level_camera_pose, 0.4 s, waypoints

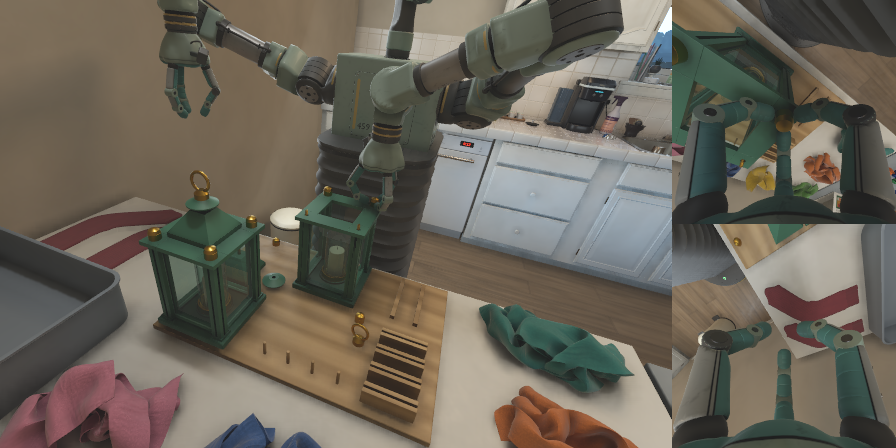R -307 169 753, 0 100 0, -98 0 -22, 34, tips 0 -25 146, 22 13 146, -22 13 146. L 117 319 656, 0 100 0, 71 0 71, 25, tips 0 21 132, 18 -9 133, -17 -10 133. Base. Camera 530, 5 50 87, 100 -9 0
R423542438500600500402500478034t500500500i500500500m500500500 L529580414500600500571500571025t500500500i500500500m500500500 B500500500

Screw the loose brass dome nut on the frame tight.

R423542438500600500402500478035i500501500 L529580414500600500478500598025t500499500i500499499
